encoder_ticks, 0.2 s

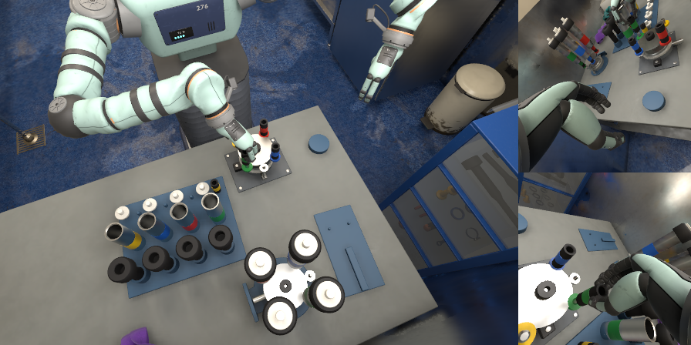R joints 93 41 -61 105 88 -96 87, 540 11 955, 0 0 -100, 91 42 0, 14, tips 14 24 105, 20 51 105, 6 51 106. L joints 70 103 -49 104 140 -69 -7, 502 358 1002, 0 0 -100, -71 71 0, 43, tips 13 -11 104, 20 -67 105, 5 -67 105. Torso joints 169. Base. Camera 878 -62 1578, -40 13 -91, 35 94 -2
3109,2513,1353,3241,3045,961,3040,14,14,24,105,20,51,105,6,51,106,2841,3215,1492,3232,3635,1268,1965,43,13,-11,104,20,-67,105,5,-67,105,169,0,0,2048

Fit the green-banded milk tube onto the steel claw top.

3100,2517,1356,3250,3030,972,3042,0,14,36,101,19,46,104,5,44,103,2841,3215,1492,3232,3635,1268,1965,44,13,-11,104,20,-67,105,5,-67,105,169,0,0,2048
